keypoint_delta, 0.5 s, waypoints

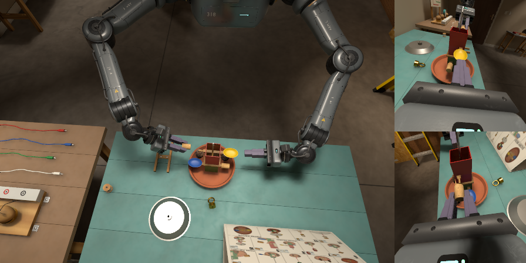R -80 829 383, 83 55 -8, -9 0 -100, 21. L 176 848 359, -98 17 9, 9 0 100, 0. Base. Camera 995, -2 88 48, 100 3 0

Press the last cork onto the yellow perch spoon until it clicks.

R507510499499501492501501508 L489505501501501501501501501 B500500500
